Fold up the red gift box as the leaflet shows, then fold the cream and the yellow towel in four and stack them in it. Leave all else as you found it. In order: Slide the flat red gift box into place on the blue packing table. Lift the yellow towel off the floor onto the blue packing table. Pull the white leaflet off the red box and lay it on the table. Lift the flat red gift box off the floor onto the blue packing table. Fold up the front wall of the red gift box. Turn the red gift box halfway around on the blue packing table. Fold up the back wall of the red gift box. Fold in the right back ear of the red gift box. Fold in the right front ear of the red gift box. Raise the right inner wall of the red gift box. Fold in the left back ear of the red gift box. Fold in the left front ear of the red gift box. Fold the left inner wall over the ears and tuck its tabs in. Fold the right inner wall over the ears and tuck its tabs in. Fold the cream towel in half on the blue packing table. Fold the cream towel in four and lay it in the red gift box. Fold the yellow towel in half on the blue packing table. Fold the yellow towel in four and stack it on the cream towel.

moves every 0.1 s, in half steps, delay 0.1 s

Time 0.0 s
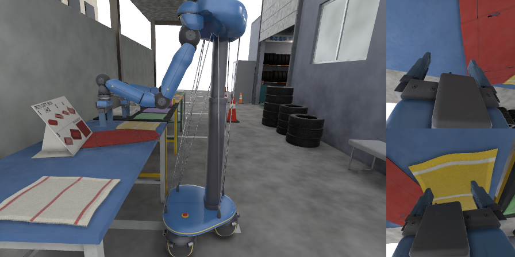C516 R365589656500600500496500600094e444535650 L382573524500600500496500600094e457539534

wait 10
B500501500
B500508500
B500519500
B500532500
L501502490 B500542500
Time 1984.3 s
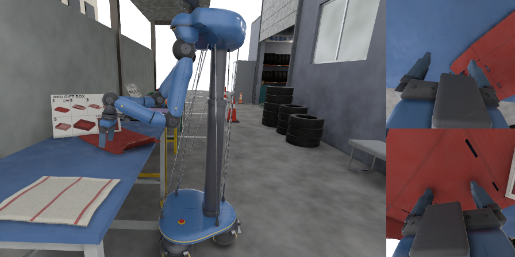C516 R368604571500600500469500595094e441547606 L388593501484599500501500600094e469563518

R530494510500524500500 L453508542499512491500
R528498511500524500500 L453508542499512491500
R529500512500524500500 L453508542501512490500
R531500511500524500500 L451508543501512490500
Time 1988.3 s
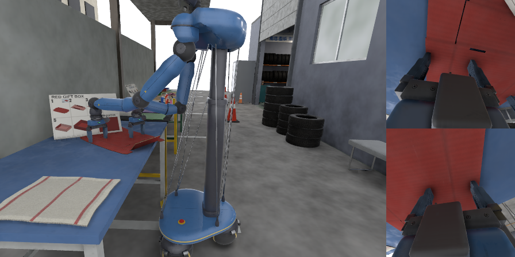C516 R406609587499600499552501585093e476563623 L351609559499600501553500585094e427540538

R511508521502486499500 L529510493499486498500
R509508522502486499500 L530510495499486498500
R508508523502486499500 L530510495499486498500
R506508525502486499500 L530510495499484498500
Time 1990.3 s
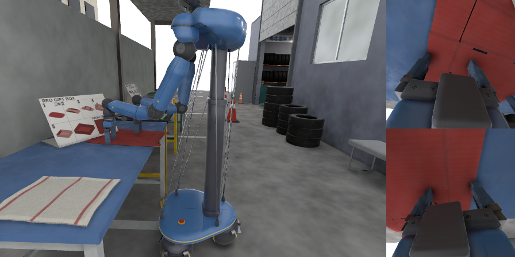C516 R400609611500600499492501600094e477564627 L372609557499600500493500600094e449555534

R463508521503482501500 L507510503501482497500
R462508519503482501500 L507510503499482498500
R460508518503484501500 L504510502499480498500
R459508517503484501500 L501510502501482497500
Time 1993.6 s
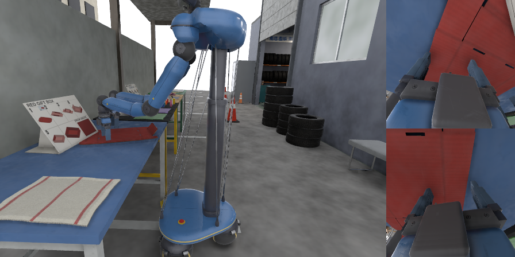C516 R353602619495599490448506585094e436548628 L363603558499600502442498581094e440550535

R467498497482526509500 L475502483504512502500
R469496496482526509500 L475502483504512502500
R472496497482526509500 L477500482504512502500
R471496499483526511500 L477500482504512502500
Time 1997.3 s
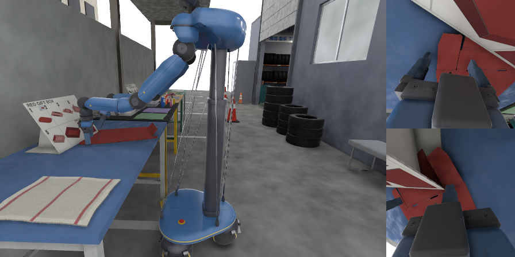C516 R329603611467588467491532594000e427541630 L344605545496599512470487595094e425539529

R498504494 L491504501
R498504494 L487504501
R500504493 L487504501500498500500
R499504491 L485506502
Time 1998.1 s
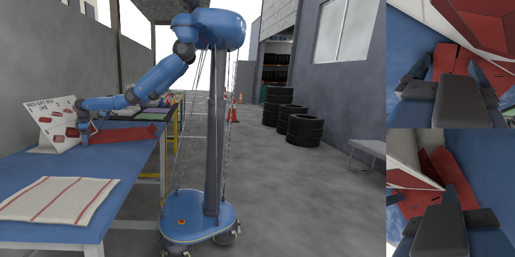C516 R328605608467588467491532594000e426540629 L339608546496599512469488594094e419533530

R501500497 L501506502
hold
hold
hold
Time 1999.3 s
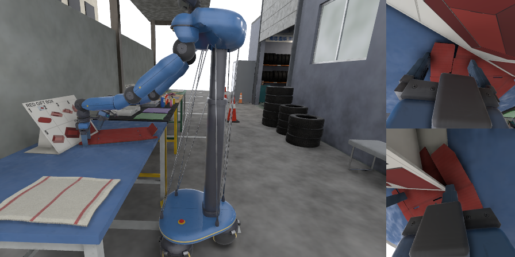C516 R329605606467589467492532594000e427541627 L339608546496599511469489595094e419532530

hold
R502500489
R502500485
R503502482
R504502481 L500504504
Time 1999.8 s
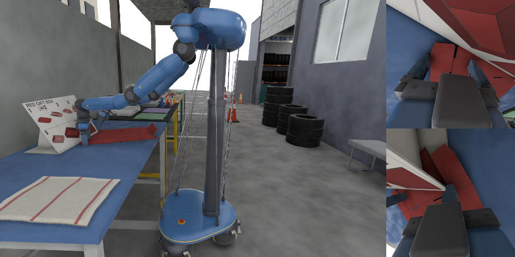C516 R329605605466589468492531595000e427541627 L339608546497599510469489594094e419532530

hold
R504502483
hold
hold
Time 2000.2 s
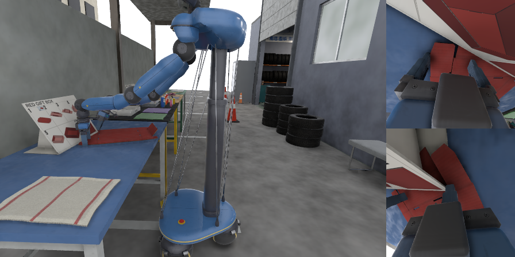C516 R329605604466589468492531595000e427541627 L339608545497599510469490595094e419532530

R504502483 L499504510
R504502481 L500504512
L499504513
R505502478 L498504515
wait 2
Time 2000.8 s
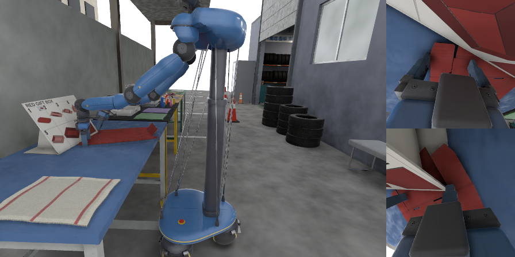C516 R329605604466589469493530595000e428541626 L339608545497600509469491595094e418532530

R505502478 L499504517
R506502475 L498504520
R506502472
L498504523
hold
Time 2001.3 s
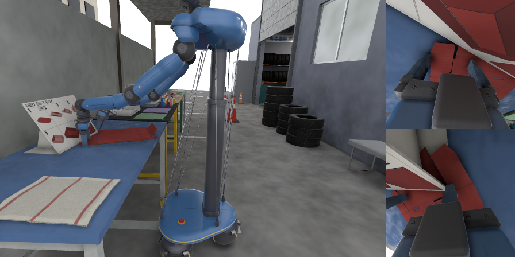C516 R329605604466589470493530595000e428541626 L339608545497600508469491595094e418531531

R506502472
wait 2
L497504525
R507502470 L497504528
R509502469
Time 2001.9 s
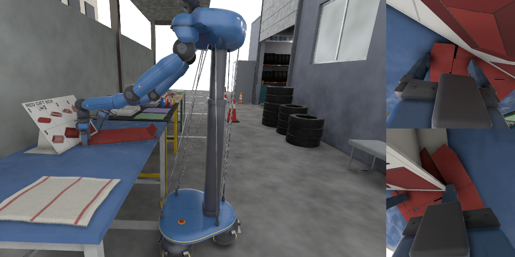C516 R329605604466589470493529595000e428541626 L339609545497600507469492595094e418531531

R507502467 L496504531
hold
hold
R509504466
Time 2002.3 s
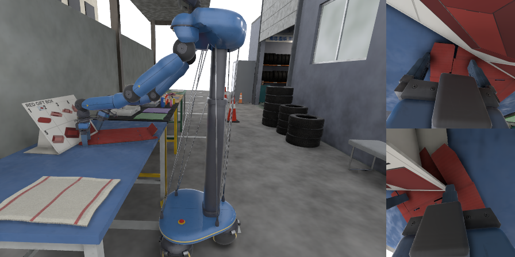C516 R329605604465589471494529596000e428542626 L339609546498600506469493595094e417531531

L495504534
R510506463 L495504536
R510508463
hold
R510506463
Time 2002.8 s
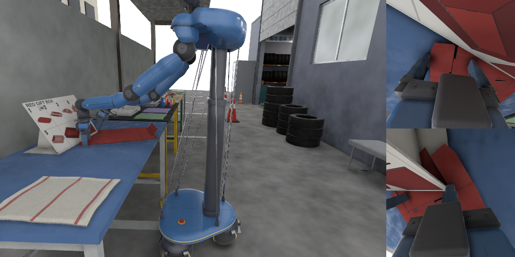C516 R329605604465589471494528596000e428542626 L339609546498600505469494595094e417530532

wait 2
L496502538
R510506460 L494502539
hold
L495502541
R510508460
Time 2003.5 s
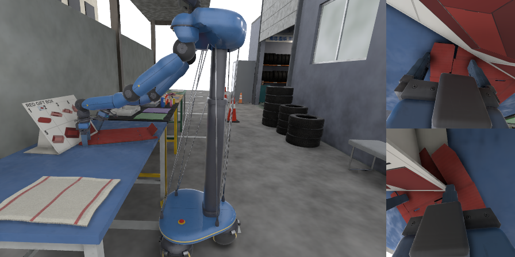C516 R329605604465589472494528596000e428542626 L339609546498600505469494595094e417530532

hold
hold
R510506460
hold
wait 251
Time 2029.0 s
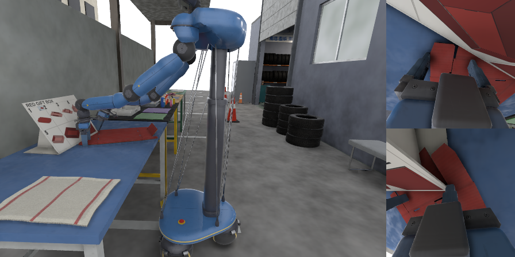C516 R329605604465589472494528596000e428542626 L339609546498600505469495595094e417530532

hold
hold
hold
hold
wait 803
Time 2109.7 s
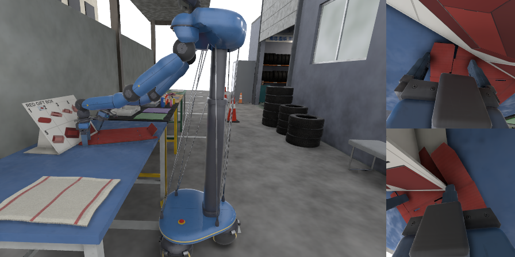C516 R329605604465589472495528596000e428542626 L339609546498600505468495595094e417530532

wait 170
R509506459
R511506458
R512504455
hold
R512506455
R512506455 L493502542
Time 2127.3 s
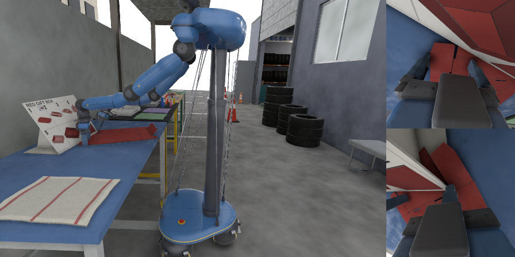C516 R329605603464589472495528596000e429542625 L339609546498600505468495595094e417530532

hold
hold
hold
hold
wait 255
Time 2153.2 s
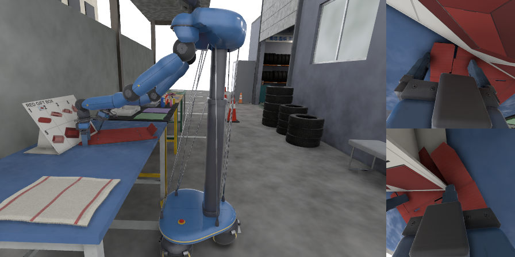C516 R329605603464589473495528596000e429542625 L339609546498600505468495595094e417530532

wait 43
R511504453
R512504452
R511504450
R513506449
hold
hold
hold
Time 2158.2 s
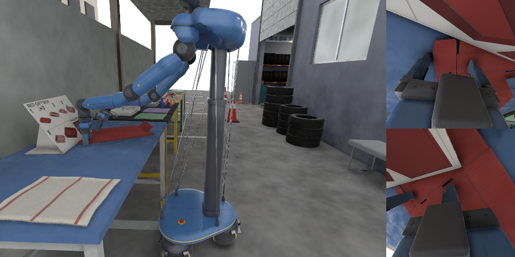C516 R330606597466589469493530595000e429542624 L339608549497600508469492595094e417529533

hold
hold
hold
R498502504
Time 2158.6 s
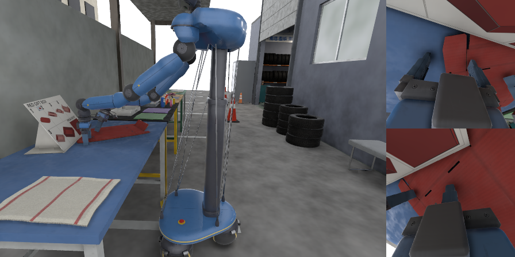C516 R331606597467588467491532594000e428542624 L339608550497600509469490595094e417529533

R497502507
hold
hold
hold
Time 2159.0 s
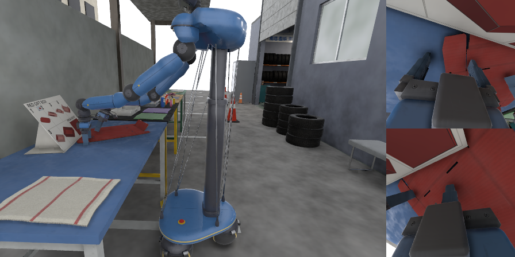C516 R330606597467588467491532594000e428541624 L339608550497599510469490595094e417530533

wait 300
R504492502500500500540 L502496506
R512482504500500500540 L505484504
R525472510500500500540 L512468497
R538468516502502499540 L523458492499502503500
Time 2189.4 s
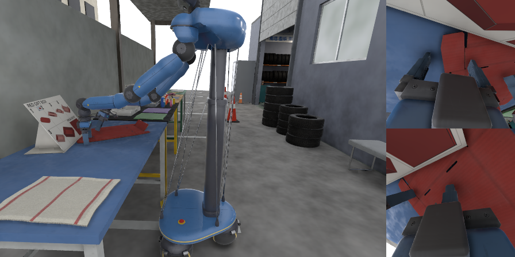C516 R331604598467588467491532594000e430543625 L339607551497599511470488595094e419532532

R555476527507502496540 L545458488493506504500
R567486538510502496540 L564464488487510506500
R570492543511502495540 L572472483485512507500
R571492545510502494540 L573476477487512506500
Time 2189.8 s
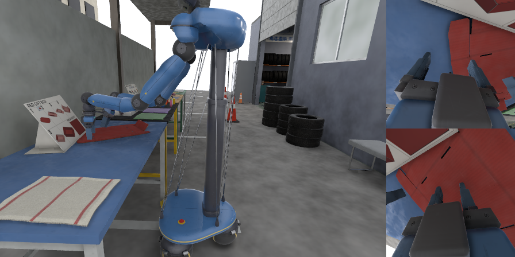C516 R345599605468591472493527596057e444553627 L350597548493600505475493597094e435547531

R571492545510502494529 L570486468492510505500
R571494545510502494500 L566494458496510505500
R571494545512502493500 L564498452498510504500
R571494545512502493500 L563498450498510504500
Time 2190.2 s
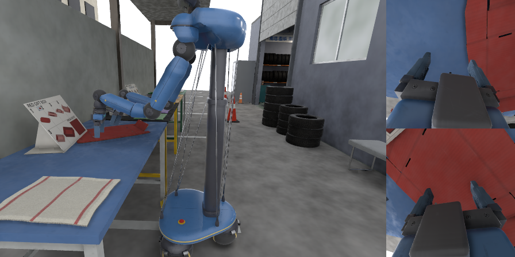C516 R360597615472594480496520598094e456559629 L365594540488599501483497599094e450556527

R570494543510502494500 L563498450499508506500
R571494545510502494500 L562498452499508506500
R571492545510502494500 L562498452498510504500
R571492545510502494500 L563498453498510504500
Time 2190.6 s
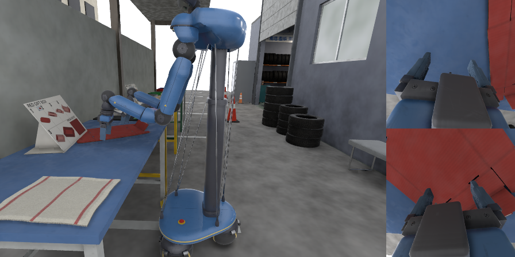C516 R376595625476596488499512599094e468562630 L378594529484599501490497599094e465562523

R571492545512502493500 L563500453500508504500
R570494543512502493500 L560500453500508504500
R561494537508502495500 L551498458498508504500
R551496532507500496500 L543498468498506504500
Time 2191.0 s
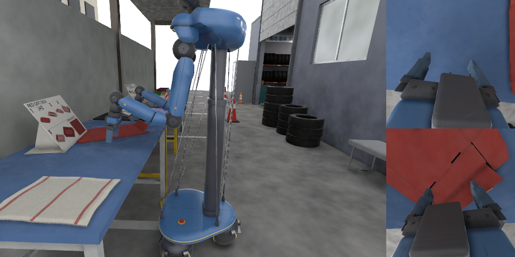C516 R392593634480598496501504600094e479564631 L392594519480598502497497600094e479564521

R537496524507500496500 L533500477499504503500
R525498517505502497500 L523500483500504500500
R513500509 L511500491
hold
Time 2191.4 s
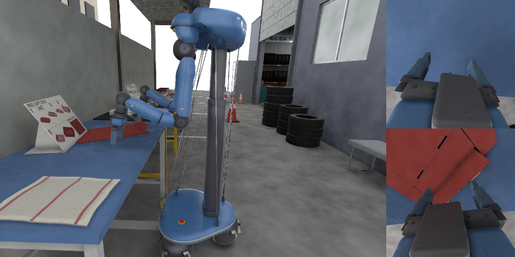C516 R399593639482598500501501600094e483564630 L398593514479598503501497600094e485564522

hold
hold
hold
R501498497
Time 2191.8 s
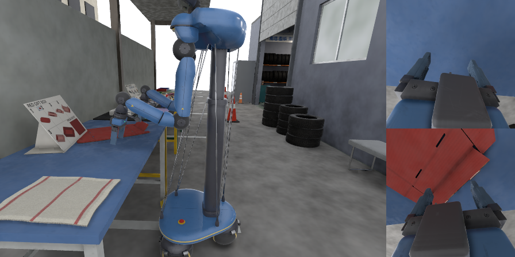C516 R399593639483598500501501600094e483564630 L398593514479598503501498600094e485564522

R501498494
hold
hold
hold
B498499498
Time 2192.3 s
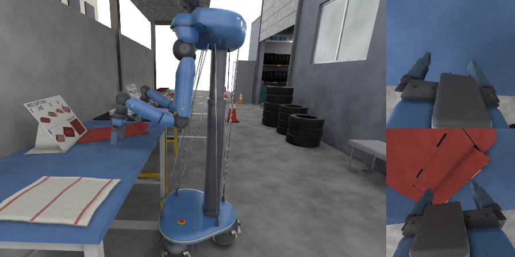C516 R399592638483598500501501600094e483564630 L398593514479598503501498600094e485564522

B492497492
B483493484
B473489475
L507494503499500503500 B465486467
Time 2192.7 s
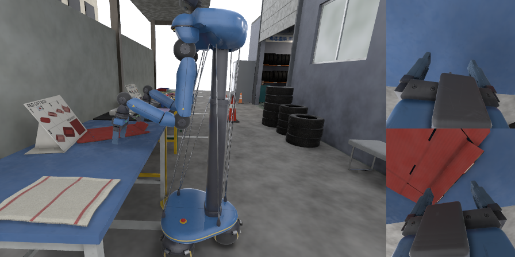C516 R408593645483599501506500600094e493564634 L401594521480598504505497600094e489564525

B458483460
L506496501 B452481454
B447480450
B444480447
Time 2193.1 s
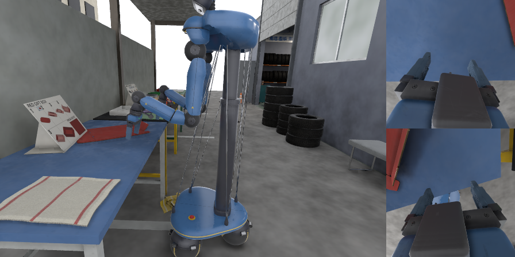C516 R441593666483598503520501598094e522564643 L417593544479598506519498598094e504564536

B442479444
B442478443
B443478444
B445479447
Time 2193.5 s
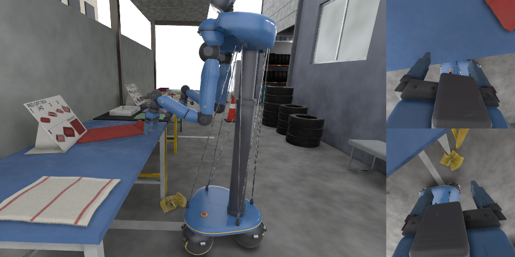C516 R484592685483598506536501593094e560564648 L439593569481598510536498593094e523564546

B448481451
B453483455
B460485460
B467487467
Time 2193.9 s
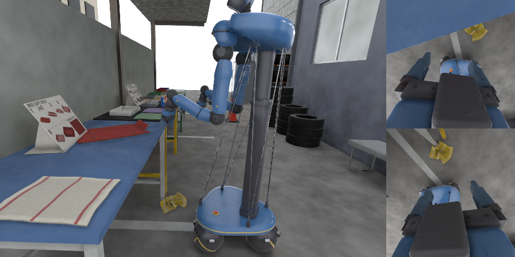C516 R521592694484598508549501587094e591564647 L461593586482598513549498587094e540564551

B474489475
B483492484
B493496492
hold
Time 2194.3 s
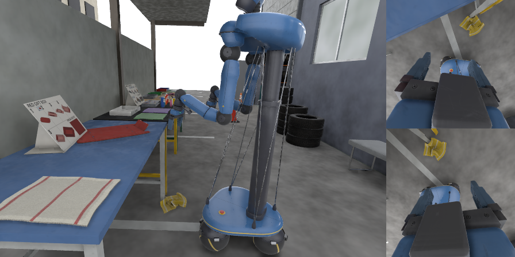C516 R536592697484598509554501584094e603564646 L470593592483598513553498585094e547564553

hold
hold
hold
hold
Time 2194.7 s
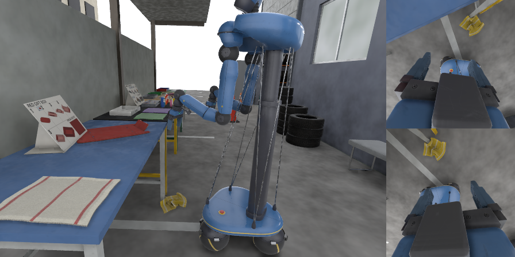C516 R534593697485598509554500584094e602564646 L468594592483598514553497585094e546564553

hold
hold
hold
hold
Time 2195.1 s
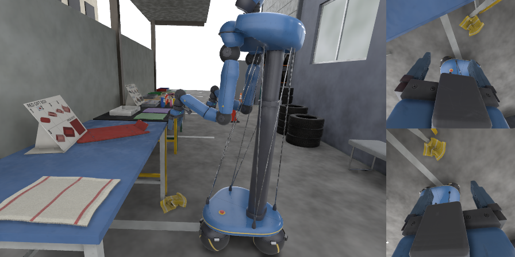C516 R535592697485598509554501584094e602564646 L469593592483598514553498585094e547564553

hold
B500497502
B502491507
B504482514
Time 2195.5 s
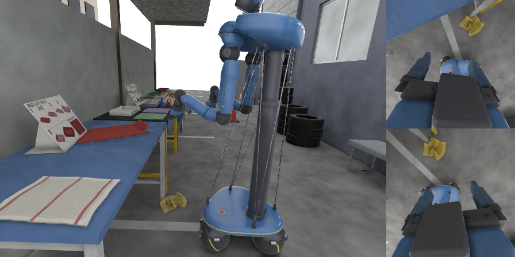C516 R535592697485598509553500585094e602564646 L469593592483598514553497585094e547564553

B506474520
B508466526
B510459532
B511453537
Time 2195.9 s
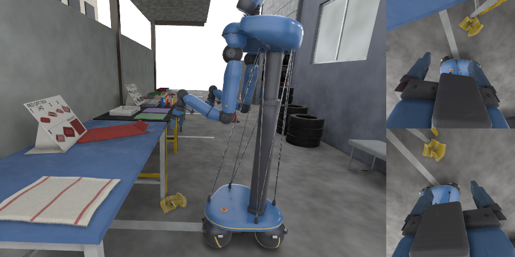C516 R532592705484598508547500588094e602564657 L473593595482598512547497588094e552564561

B512448542
B514443546
B516440549
B517437551
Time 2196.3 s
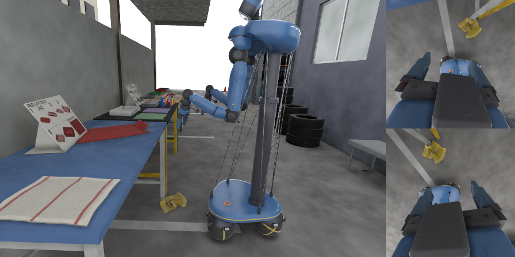C516 R522592721483598506533500594094e599564687 L481593603480598510533497594094e566564583

B517435552
B517433553
B517433554
B517434553
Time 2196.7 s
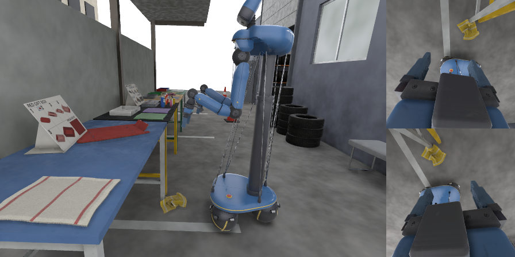C516 R510592737483598503518501598094e591564715 L488593614479598506517498598094e575564608

B516436551
B515440548
B514444546
B513448542
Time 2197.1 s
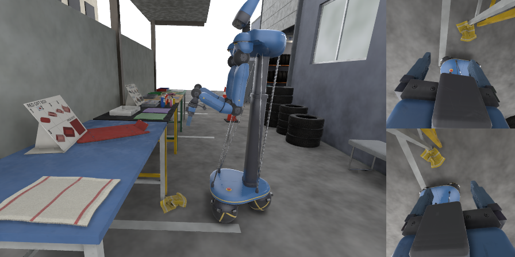C516 R496593750483598500502501600094e579564740 L493593625478598503502498600094e580564632

B511454537
B510460531
B508468526
B505475520
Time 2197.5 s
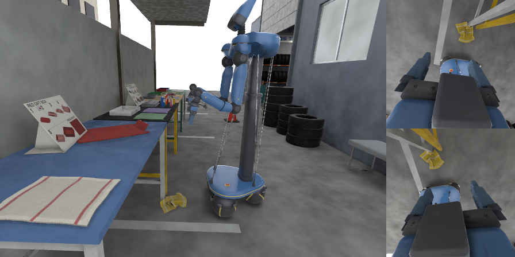C516 R485593757483598498492501600094e570564756 L495593632478598500492498600094e581564648

B503483514
B502491507
hold
hold
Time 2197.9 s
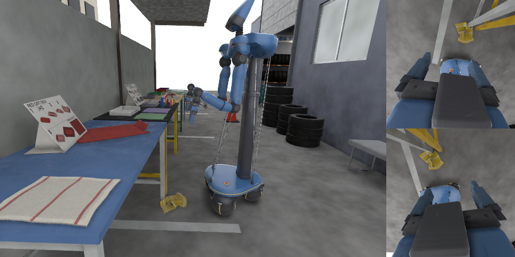C516 R482593758483598497490501599094e567564760 L496593634478598500489498599094e581564652

hold
hold
hold
hold
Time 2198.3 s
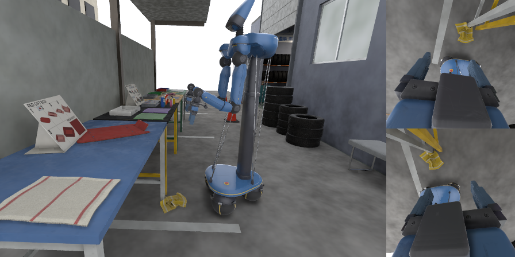C516 R483592757483598498490500599094e567564759 L496593634478598500489497599094e581564652

hold
hold
hold
R500502500 L500502500
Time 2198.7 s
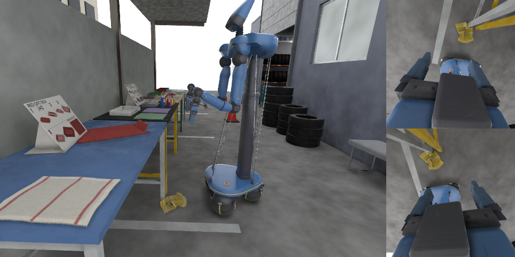C516 R482592758483598498490501599094e567564760 L496593634478598500489498599094e581564652

R500506500e500506500 L500506500e500506500
R500514500e500516500 L500514500e500516500
R500522500e500524500 L500522500e500524500
R500528500e500530500 L500528500e500530500
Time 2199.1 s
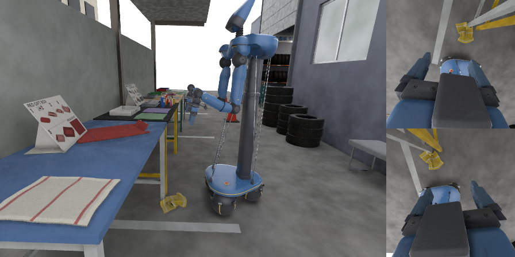C516 R482595758483598498490501599094e567566760 L496596634478598500489498599094e581566652

R500534500e500536500 L500534500e500536500
R500542500e500540500 L500542500e500540500
R500548500e503542501 L500548500e503542501
R500550500e504542500 L500550500e504542502
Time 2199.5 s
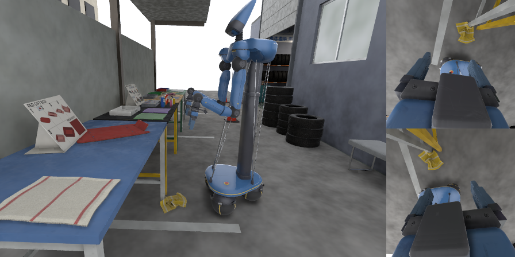C516 R482605758483598498490501599094e567576760 L496606634478598500489498599094e581576652

R500544500e503540501 L500544500e503540501
R500538500e500538500 L500538500e500538500
R500538500e500538500 L500538500e500538500
R501536502e500540500 L500536500e500540500
